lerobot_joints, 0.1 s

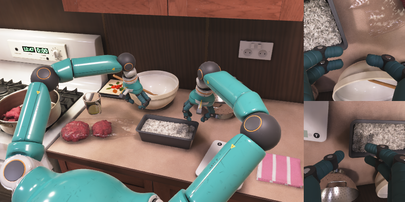R joints -20 144 60 88 -51 73 122, 535 -201 165, 21 20 -96, -13 98 18, 34, tips 0 -26 146, 12 25 146, -12 25 146. L joints 147 48 -107 77 -62 76 126, 602 73 133, 21 -2 -98, 27 96 4, 34, tips 0 26 129, 12 -25 130, -12 -25 131. Torso joints 393. Camera -362 -377 836, 78 31 -54, 33 -94 -6
{"right_j1.pos": -19.7, "right_j2.pos": 144.1, "right_j3.pos": 60.3, "right_j4.pos": 88.4, "right_j5.pos": -50.6, "right_j6.pos": 72.9, "right_j7.pos": 121.9, "right_grip.pos": 27, "right_thumb_x.pos": 0.0, "right_thumb_y.pos": -25.8, "right_thumb_z.pos": 145.6, "right_index_x.pos": 11.5, "right_index_y.pos": 25.0, "right_index_z.pos": 146.5, "right_middle_x.pos": -11.5, "right_middle_y.pos": 25.0, "right_middle_z.pos": 146.5, "left_j1.pos": 147.1, "left_j2.pos": 47.8, "left_j3.pos": -107.2, "left_j4.pos": 76.9, "left_j5.pos": -62.1, "left_j6.pos": 76.3, "left_j7.pos": 126.3, "left_grip.pos": 27, "left_thumb_x.pos": 0.0, "left_thumb_y.pos": 26.3, "left_thumb_z.pos": 129.0, "left_index_x.pos": 11.5, "left_index_y.pos": -24.5, "left_index_z.pos": 130.4, "left_middle_x.pos": -11.5, "left_middle_y.pos": -24.6, "left_middle_z.pos": 130.6, "t1.pos": 392.7}

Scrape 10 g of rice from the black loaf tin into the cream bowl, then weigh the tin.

{"right_j1.pos": -22.1, "right_j2.pos": 146.0, "right_j3.pos": 59.3, "right_j4.pos": 86.9, "right_j5.pos": -50.2, "right_j6.pos": 70.0, "right_j7.pos": 123.1, "right_grip.pos": 27, "right_thumb_x.pos": 0.0, "right_thumb_y.pos": -26.1, "right_thumb_z.pos": 145.7, "right_index_x.pos": 11.5, "right_index_y.pos": 24.6, "right_index_z.pos": 147.1, "right_middle_x.pos": -11.5, "right_middle_y.pos": 24.5, "right_middle_z.pos": 147.1, "left_j1.pos": 146.8, "left_j2.pos": 50.9, "left_j3.pos": -106.7, "left_j4.pos": 83.1, "left_j5.pos": -61.0, "left_j6.pos": 70.8, "left_j7.pos": 136.0, "left_grip.pos": 27, "left_thumb_x.pos": 0.0, "left_thumb_y.pos": 26.5, "left_thumb_z.pos": 129.0, "left_index_x.pos": 11.5, "left_index_y.pos": -24.6, "left_index_z.pos": 130.3, "left_middle_x.pos": -11.5, "left_middle_y.pos": -24.7, "left_middle_z.pos": 130.5, "t1.pos": 392.7}
